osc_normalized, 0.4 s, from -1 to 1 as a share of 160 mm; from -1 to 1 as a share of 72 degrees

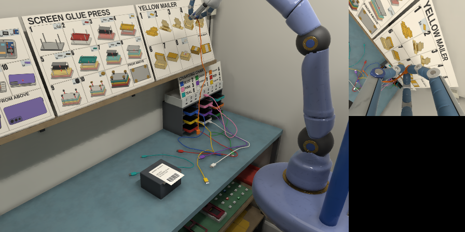R 574 37 613, 76 -1 -65, 32 -87 38, 9, tips 0 -14 146, 9 5 143, -12 7 146. Base. Camera -127 956 759, 58 -68 -45, -76 -65 0

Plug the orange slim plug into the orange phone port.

[0.000, 0.000, 0.000, 0.000, 0.000, 0.000, 1.00, 0.000, 0.000, 0.000, 0.000, 0.000, 0.000, 0.000, 0.000, 0.000, 0.000, 0.000, 0.000]
